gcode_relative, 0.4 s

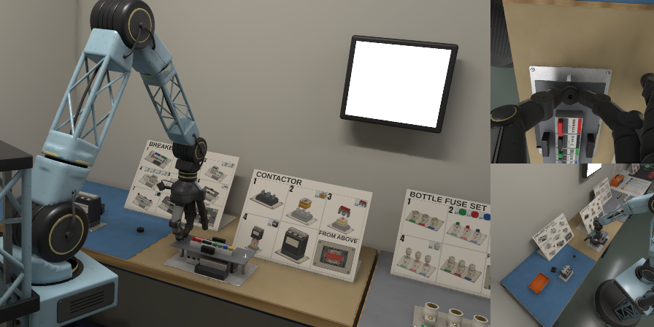R 566 100 87, 0 -1 -100, 94 34 0, 18, tips 0 -25 175, 30 99 175, 0 16 177, -30 97 176. Base. Camera -426 -976 680, 74 63 -23, 66 -74 11

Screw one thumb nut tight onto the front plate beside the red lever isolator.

G91 G1 X-4.3 Y6.2 Z1.2 A0.0 B0.0 C0.0 S5.0
M100 (thumb) 0.0 -34.8 16.6
M100 (middle) 0.0 47.3 31.5
